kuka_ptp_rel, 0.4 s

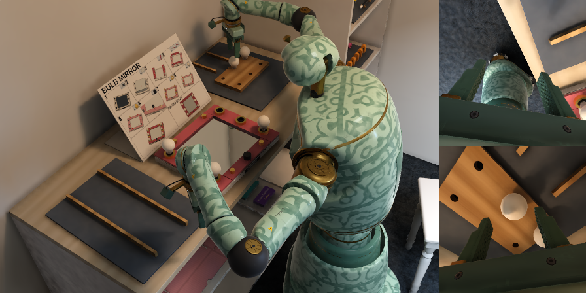R joints 127 73 -108 69 -122 114 -79, 524 -579 894, 0 1 -100, 60 -80 -1, 59. L joints 120 73 -87 127 146 -124 -52, 425 314 930, 1 0 -100, 49 -87 1, 72. Torso joints 174. Base. Camera 97 1177 2029, 21 -70 -68, -97 -24 -5

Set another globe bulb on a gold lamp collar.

R: PTP_REL {A1 0.14, A2 -0.23, A3 -0.27, A4 -0.56, A5 -0.31, A6 0.46, A7 -0.98}
